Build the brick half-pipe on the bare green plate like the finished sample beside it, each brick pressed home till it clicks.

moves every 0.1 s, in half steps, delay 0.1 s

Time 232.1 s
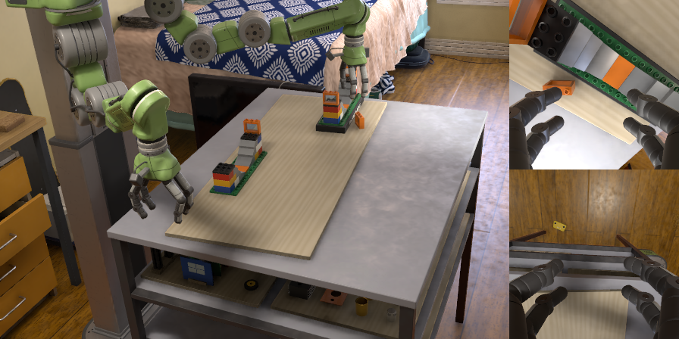C529 R432686546501600501406500535066t518459647i518541647m482540647r482460647e399647610 L567704738499600500481499598071t518544647i518457647m482457646r482543647e491645737

R443498465 L524534452
R461498480 L513528475
R479498492 L505516492
L500506500
R499498503
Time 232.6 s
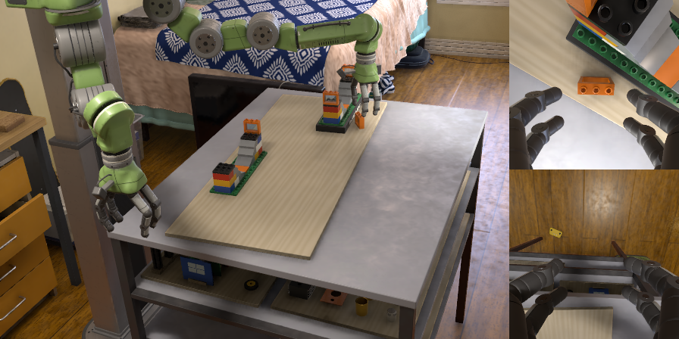C529 R421686538500600501406500535066t518459647i518541647m482540647r482460647e396646607 L572711728500600500481500598071t518544647i518457647m482457646r482543647e495646733

hold
hold
hold
hold
L499498503
R499498503
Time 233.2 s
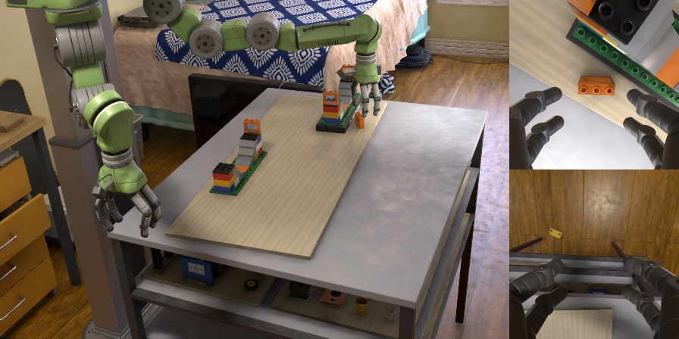C529 R421686538500600500406500535066t518459647i518541647m482540647r482460647e396646607 L572711728500600500481500598071t518544647i518457647m482457646r482543647e495646733

hold
hold
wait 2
L496528505500502500500t500495500i500505500m500505500r500495500
L494556506t500489500i500511500m500511500r500489500
L494554506t500488500i500512500m500512500r500488500
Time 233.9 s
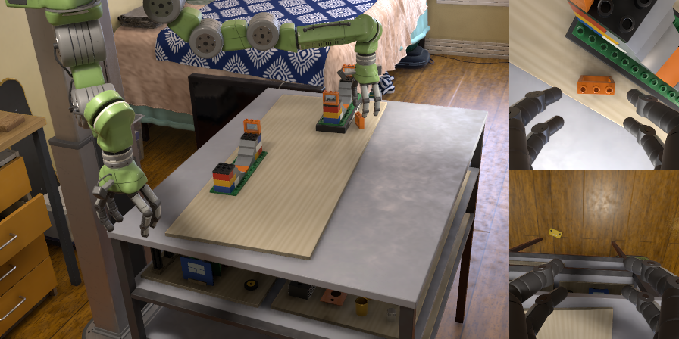C529 R421686538500600500406500535066t518459647i518541647m482540647r482460647e396646607 L571715729499600500482500598067t518541647i518458647m482458647r482541647e495648734

L499528503499500498500t500488500i500512500m500512500r500488500
L498510501t500488500i500512500m500512500r500488500
Lt500492500i500508500m500508500r500492500
Lt500490497i500515496m500513496r500487496
Lt500477490i500535486m500529487r500471487
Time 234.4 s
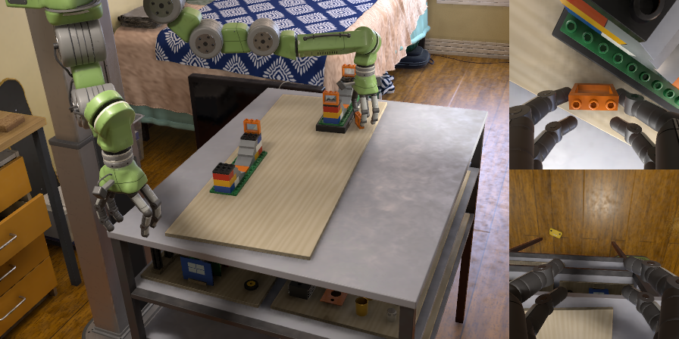C529 R421686538500600500406500535066t518459647i518541647m482540647r482460647e396646607 L571721729500600500482500598044t518529648i518469647m482475647r482525647e495650734

Lt500465482i500550472m500542475r500458475
Lt500464482m500534479r500466479
Lt500461481i500553469m500525485r500475485
Lm500524486
hold
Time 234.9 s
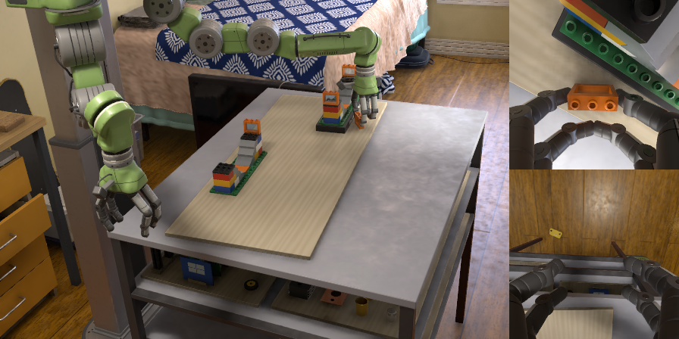C529 R421686538500600500406500535066t518459647i518541647m482540647r482460647e396646607 L571721729500600500482500598040t518527646i518470646m482495638r482505638e495650734

hold
hold
L495476496500504500500
L490456485500508500500
L478446462500516500500
L462446436500528500500
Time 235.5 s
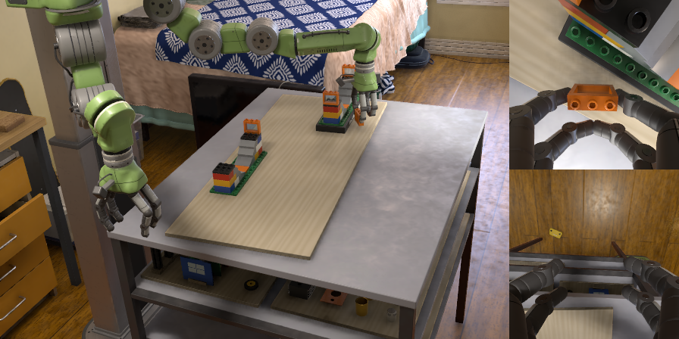C529 R421685538500600500406500535066t518459647i518541647m482540647r482460647e396646607 L570715727500600500486500599040t518527646i518470646m482495639r482505639e492649732

R497500499 L450442418500538500500
L442442409500542500500
L437452405501544502500
R499498503 L434468402499548503500
L428482401499550503500
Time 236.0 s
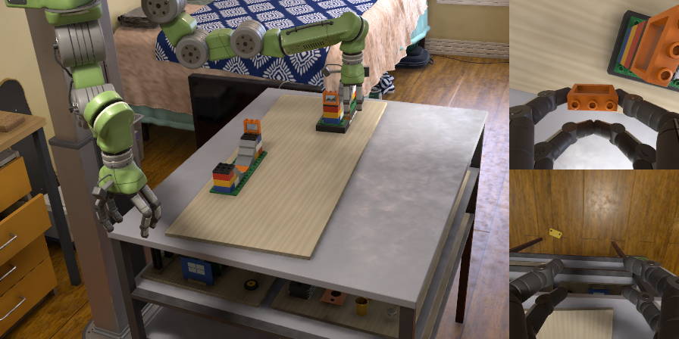C529 R421686538500600500406500535066t518459647i518541647m482540647r482460647e396646607 L556701704501600500522499598040t518527646i518470646m482495639r482505639e480648722

L422492403499550503500
L419496405499550503500
L415496407498552501500
L413496411498552501500
L411496415499552503500
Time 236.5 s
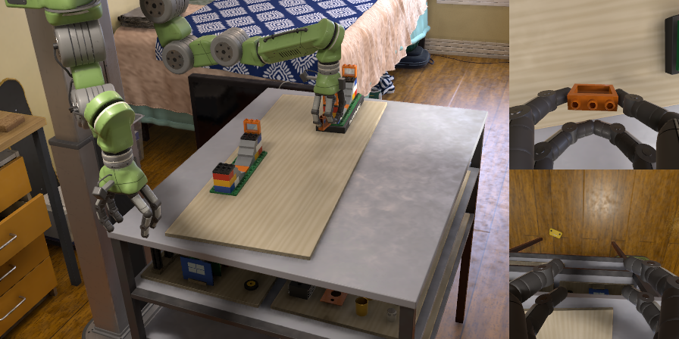C529 R421686538500600500406500535066t518459647i518541647m482540647r482460647e396646607 L535699678501600500563499577040t518527646i518470646m482495639r482505639e466651713

L407496417499552503500
L404496419498552501500
L401496425498550501500
L399496429501550502500
L395496431501552502500
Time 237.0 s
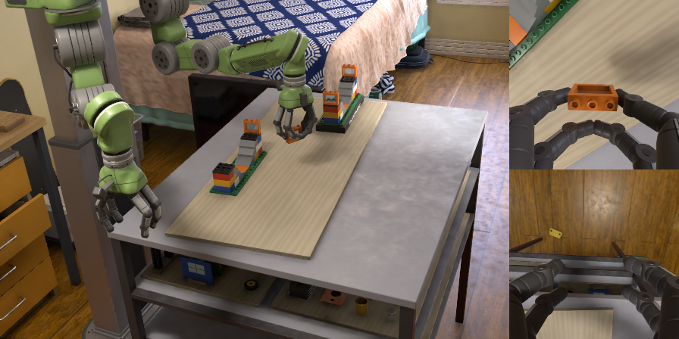C529 R421686538500600500406500535066t518459647i518541647m482540647r482460647e396646607 L510698656501600500592499540040t518527646i518470646m482495639r482505639e453653708

L395496434499552503500
L391496439499550503500
L391494443498548501500
L389494447498548501500
L389496452499548503500
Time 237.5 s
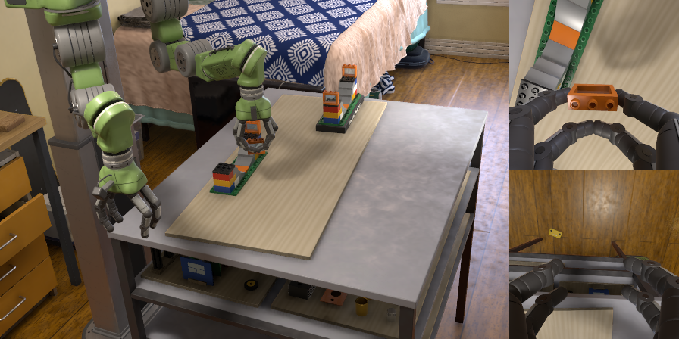C529 R421686538500600500406500535066t518459647i518541647m482540647r482460647e396646607 L481697639501600500600499495040t518527646i518470646m482495639r482505639e442654704

L404498461499540503500
L425502472498530501500
L453508485498520501500
L475514494500510500500
L491510501501504502500
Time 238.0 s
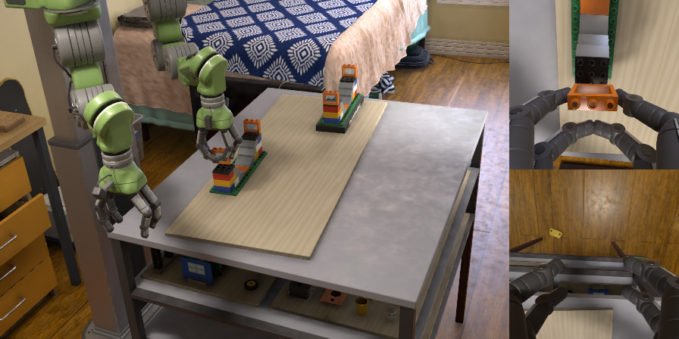C529 R421686538500600500406500535066t518459647i518541647m482540647r482460647e396646607 L461698631500600500594500466040t518527646i518470646m482495639r482505639e436655702

hold
L499498503498500501500
hold
hold
hold
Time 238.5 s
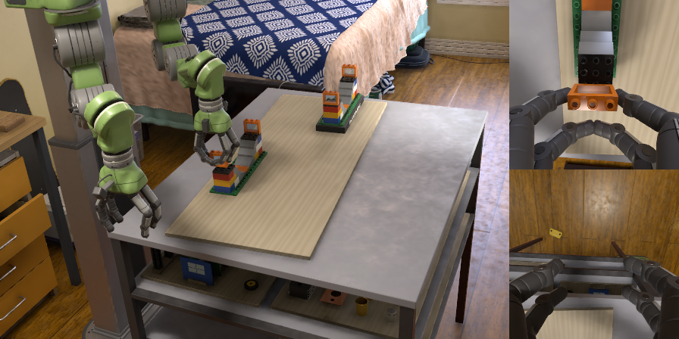C529 R421686538500600500406500535066t518459647i518541647m482540647r482460647e396646607 L460699631500600500594500465040t518527646i518470646m482495639r482505639e436655702

hold
L504504502502498499500
L505510504
Re499498498 L503512505502498499500e502516496
L502512506
L500508504
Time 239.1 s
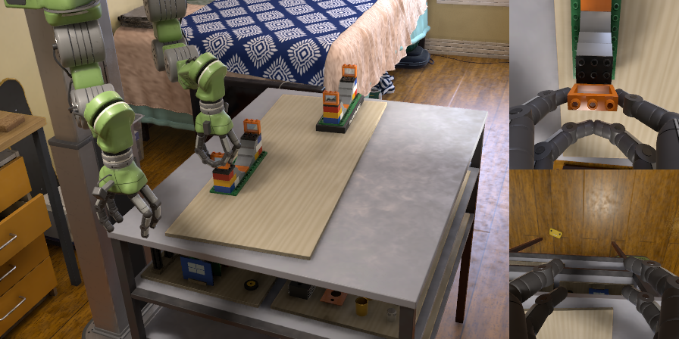C529 R421686538500600500406500535066t518459647i518541647m482540647r482460647e396646607 L461702631500600501594500466040t518527646i518470646m482495639r482505639e436658701

L498504504
L497504502
hold
L500500500
L502500503
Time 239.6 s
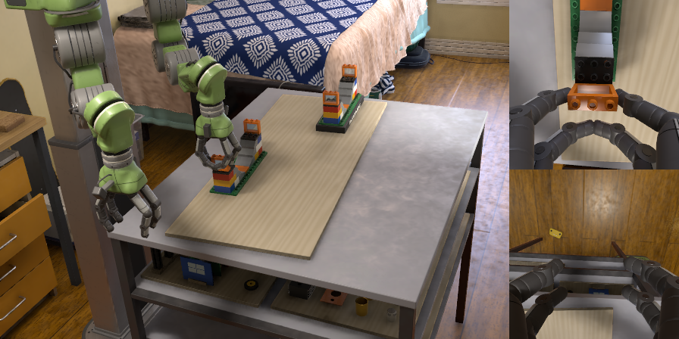C529 R421686538500600500406500535066t518459647i518541647m482540647r482460647e396646607 L461703631500600501594500466040t518527646i518470646m482495639r482505639e436658701

L502502503
L499506503
L498508504t500463483m500525484
L499512506498500501500
L499516506499500503500
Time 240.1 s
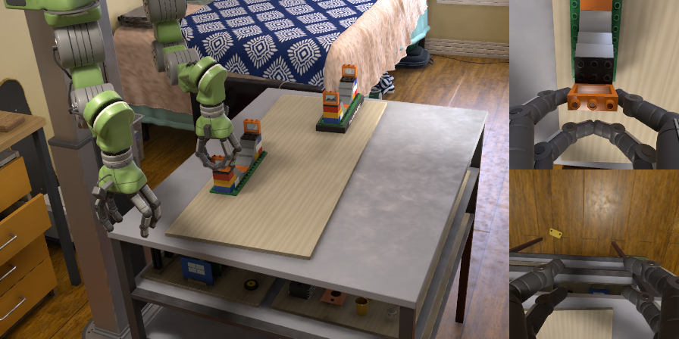C529 R421686538500600500406500535066t518459647i518541647m482540647r482460647e396646607 L461703631500600501594500466040t518527646i518470646m482495639r482505639e436659702

L499518506
L497520507
L497524507
Lt500461481i500553471
L498524508
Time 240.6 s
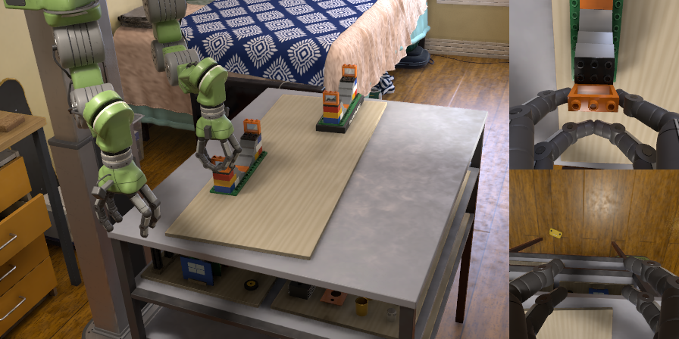C529 R421686538500600500406500535066t518459647i518541647m482540647r482460647e396646607 L461704631500600501594500466040t518527646i518471646m482495639r482505639e436659701

hold
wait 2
L499516506t500477492i500533489m500515492r500485492
L498508504t500498500i500504500m500502500r500498500
L499504503t500501500i500500501m500499500r500501500
L499500503t500501500i500499500
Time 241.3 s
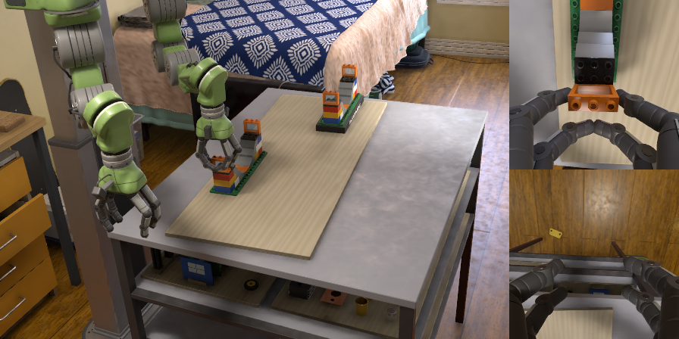C529 R421686538500600500406500535066t518459647i518541647m482540647r482460647e396646607 L461704631499600502594501466044t518529646i518469646m482494640r482506640e436658701

L499498503t500501500i500499500m500499499r500501499
L499494503499500498500t500502500i500499500m500498500r500502500
L499474503497500499500t500508500i500493500m500485503r500515503
L498450504497500499500t500514500i500486500m500473506r500527506
Re499498498 L498428504497500499500t500517500i500482500m500467506r500533506e502470492
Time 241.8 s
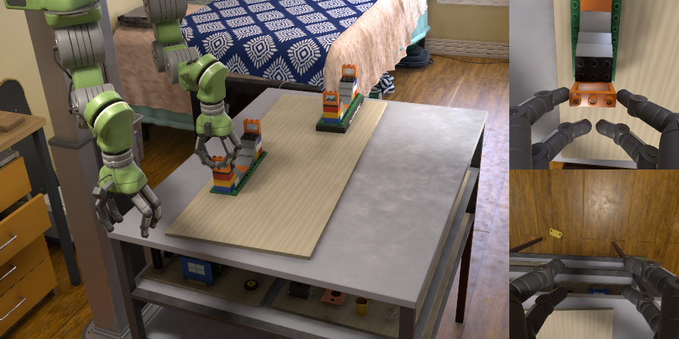C529 R421686538500600500406500535066t518459647i518541647m482540647r482460647e396646607 L461698631500600500594500466058t518536646i518462647m482481643r482519643e436655701

L497418502t501515500i500485500m500471504r500529504e506466487
L498430501t501508500i500493500
L501454502t500502500i500499500m500490500r500510500
L499478503t500499500i500502500
L499490503
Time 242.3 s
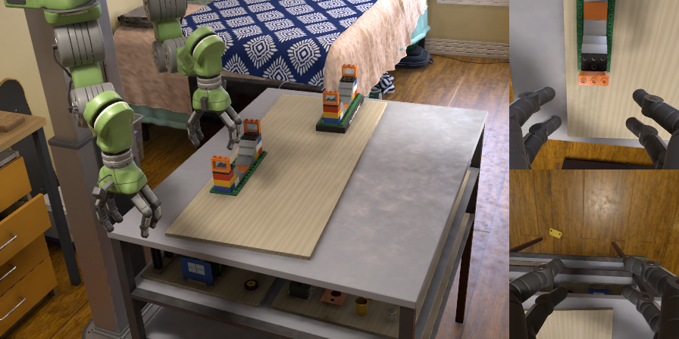C529 R421686538500600500406500535066t518459647i518541647m482540647r482460647e396645608 L461684631500600500594500466084t518549646i518450647m482452647r482548647e437647700

hold
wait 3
L499500506
hold
hold
hold
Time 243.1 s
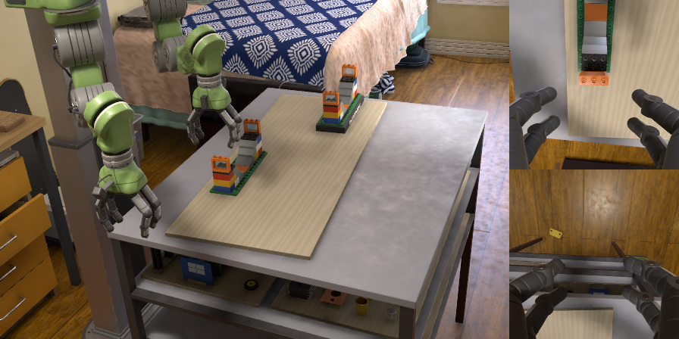C529 R421686538500600500406500535066t518459647i518541647m482540647r482460647e396645608 L461684631500600500594500466082t518549646i518451647m482452647r482548647e437647700

hold
hold
hold
hold
hold
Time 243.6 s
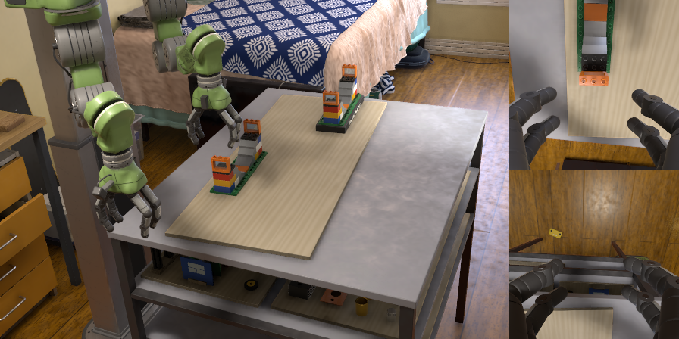C529 R421686538500600500406500535066t518459647i518541647m482540647r482460647e396645608 L461684631500600500594500466082t518549646i518451647m482452647r482548647e437647700

hold
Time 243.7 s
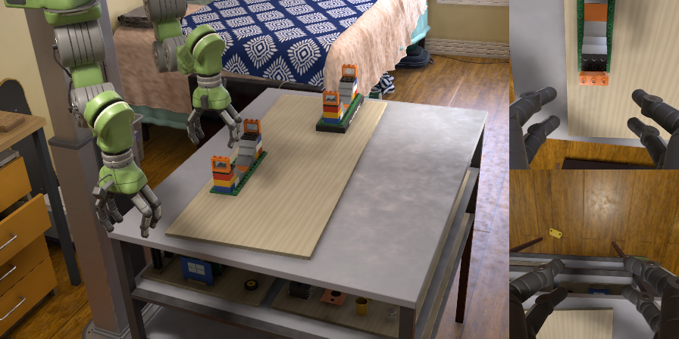C529 R421686538500600500406500535066t518459647i518541647m482540647r482460647e396645608 L461684631500600500594500466082t518549646i518451647m482452647r482548647e437647700

hold
hold
hold
hold
hold
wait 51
done
